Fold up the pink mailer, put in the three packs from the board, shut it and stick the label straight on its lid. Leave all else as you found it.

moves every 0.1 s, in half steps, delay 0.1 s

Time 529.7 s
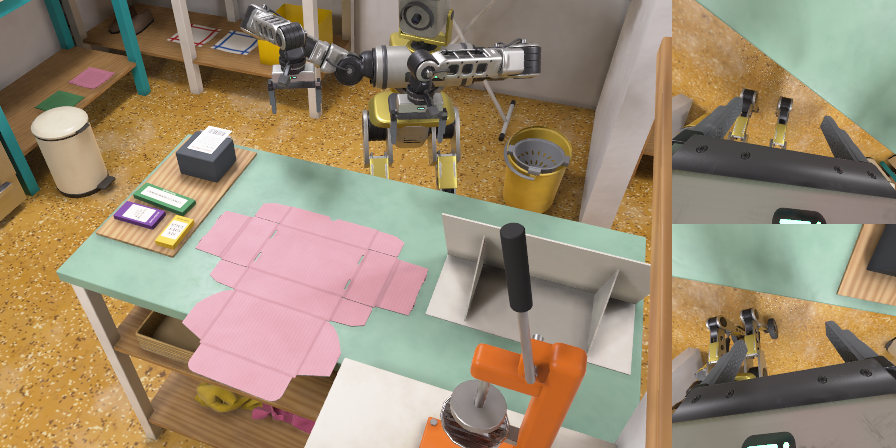C544 R467730607500600500400500498110e438695670 L547735576500600500400500498110e614692601

hold
R500496500 L500496500
R500488500e500488500 L500488500e500488500
R500476500e500474500 L500474500e500474500
R500464500e500462500 L500462500e500462500
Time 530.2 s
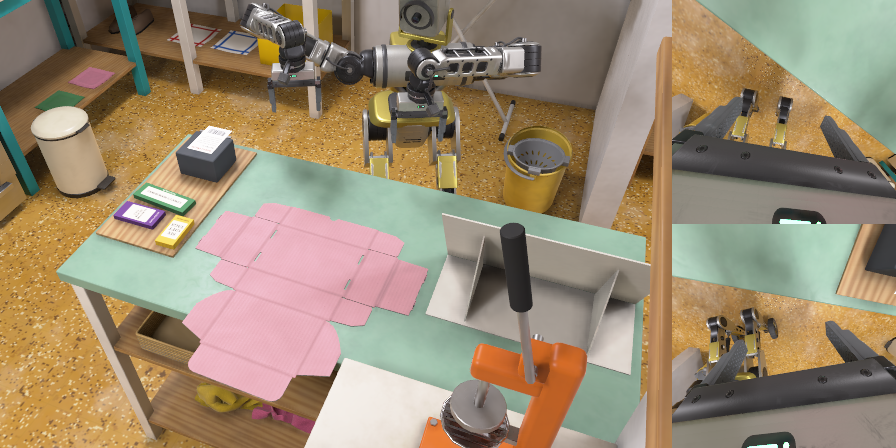C544 R467727607500600500400500498110e438692670 L547732576500600500400500498110e614689601

R500454500e502456500 L500454500e498456502
R500448500e502452500 L500448500e498456502
R500452500e500456500 L500454500e498458500
R500458500e500458500 L500460500e500458500
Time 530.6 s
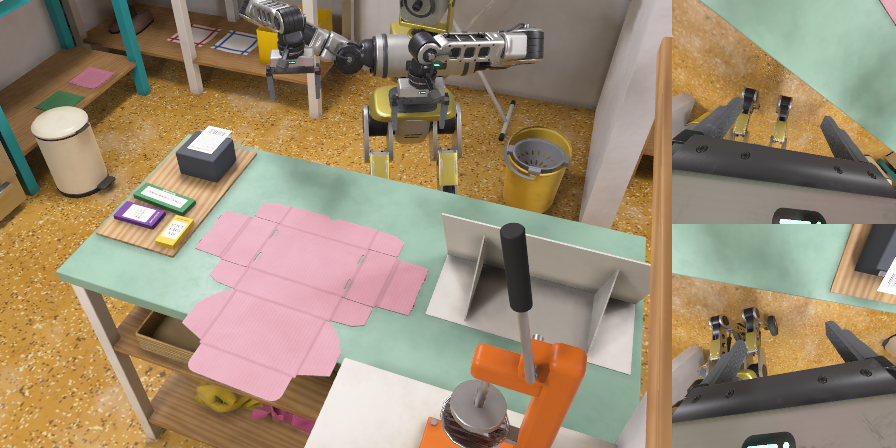C544 R467717607500600500400500498110e439682670 L547722576500600500400500498110e613680601

R500460500e500460500 L500462500e500458500
R500458500e500460500 L500458500e500458500
R500458500e500460500 L500458500e500458500
R500460500e500458500 L500458500e500460500
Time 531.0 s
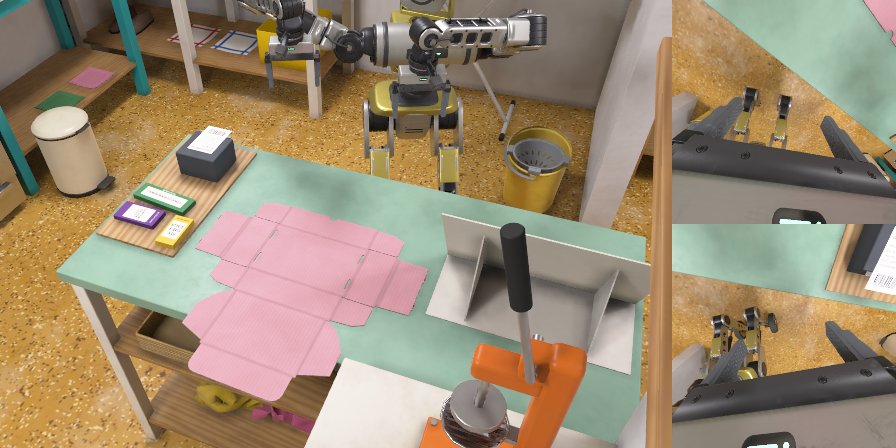C544 R467709607500600500400500498110e439675670 L547714576500600500400500498110e613673601

R500460500e500458500 L500458500e500460500
R500460500e500460500 L500460500e500460500
R500462500e500462500 L500462500e500460500
R500462500e500462500 L500462500e500460500
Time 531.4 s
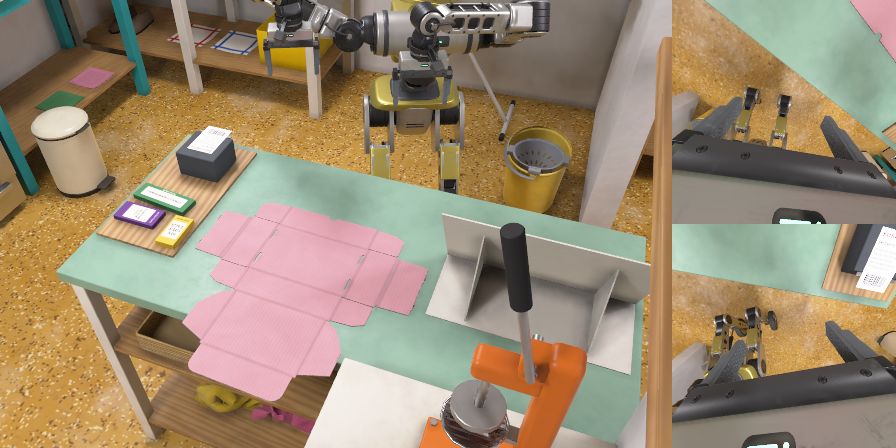C544 R467700607500600500400500498110e439666670 L547705576500600500400500498110e613664601

R500460500e500460500 L500462500e500460500
R500460500e500460500 L500462500e500460498
R500466500e498462500 L500466500e502462498
R500476500e496470499 L500474500e503466496
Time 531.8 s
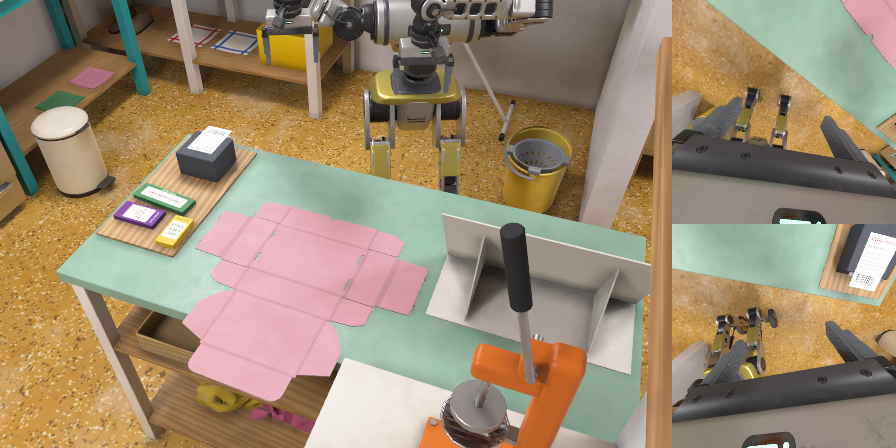C544 R467691607500600500400500498110e439658670 L547697576500600500400500498110e613655601

R500486500 L500486500e502480498
hold
hold
hold
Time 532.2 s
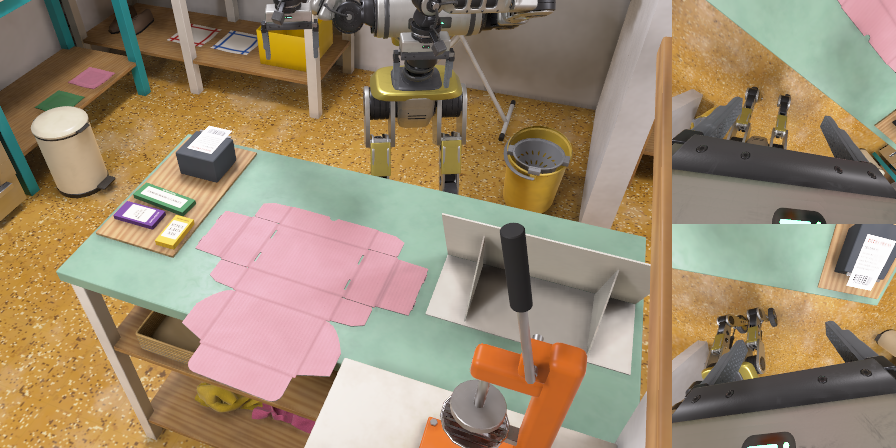C544 R467689607500600500400500498110e438654670 L547695576500600500400500498110e614651601

hold
L508498500
L550494494494500501500
L596490490488500499500
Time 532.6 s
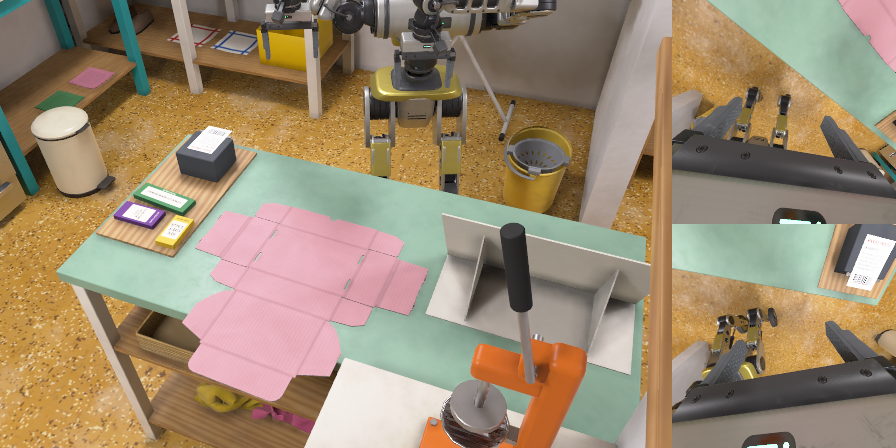C544 R467689607500600500400500498110e438654670 L548694576500600500400500498110e614651601

L619488488486500499500
L621488491488500499500e610498529
L619488490488500499500e606500539
L619486488486500499500
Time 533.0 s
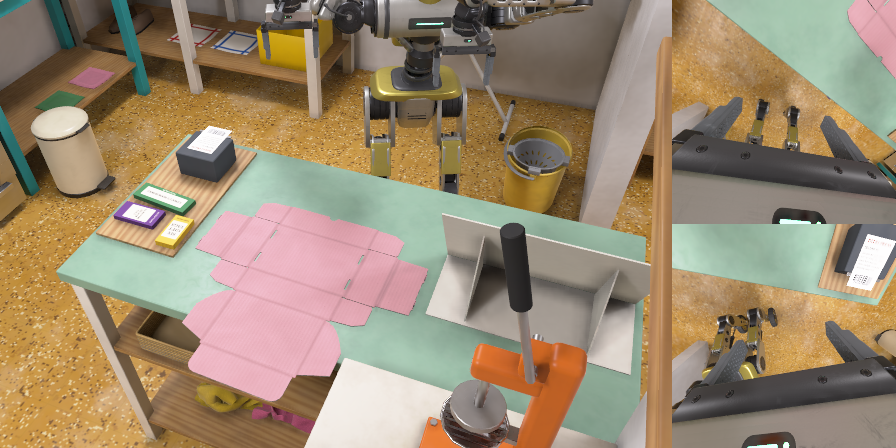C544 R467689607500600500400500498110e438654670 L576691574500599488400499498110e642650607

L619488488486500499500
L619488488486500499500
L619488488486500499500
L611488488488500498500e572522556
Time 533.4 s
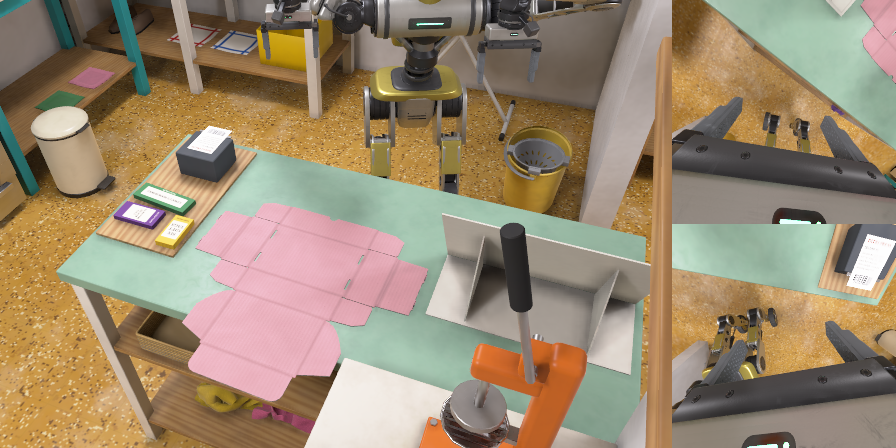C544 R467689607500600500400500498110e438654670 L599689572500598478400499498110e658654615

L569492494
L523496499498500500500
hold
L498500500
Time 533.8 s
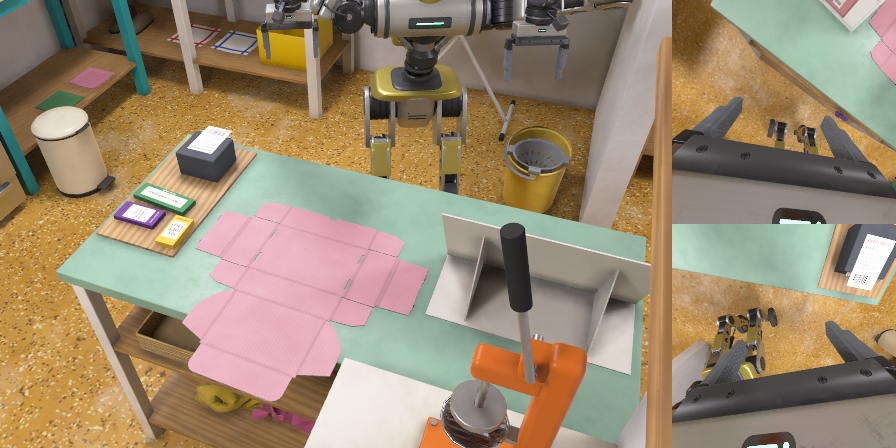C544 R467689607500600500400500498110e438654670 L611688571500597474400499498110e668658623

hold
R502500498
R507502497497502495500
R513502495496506489500
R522502490493510484500e497508504
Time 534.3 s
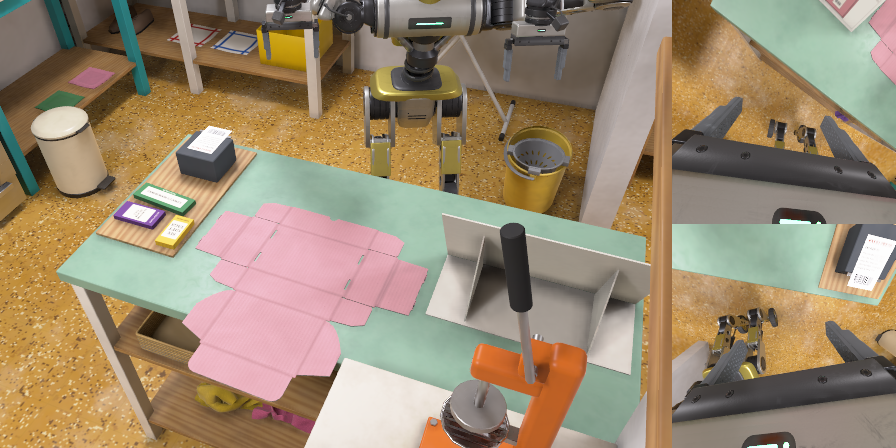C544 R468689607503600499400503499110e438655670 L611688571500597474400500498110e668658623

R532502486492512478500e497508505
R540500484491516474500e494512507
R545496481490520467500e492518507
R554490479490522461500e491522506
